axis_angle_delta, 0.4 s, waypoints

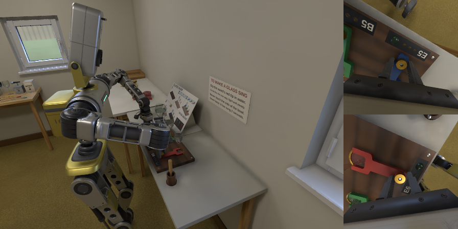R 352 21 51, 0 0 -100, -66 -75 0, 36. L 277 320 52, 0 0 -100, -48 88 0, 36. Base. Camera 324 -833 746, 10 88 -46, 99 -14 -5

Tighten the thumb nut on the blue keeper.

right position: 0.0 0.0 0.0; rotation: 0.00 0.00 1.00 39.0; gripper: 1.5
left position: 0.0 0.0 0.0; rotation: 0.00 0.00 1.00 48.8
base: 0.0 0.0 0.0
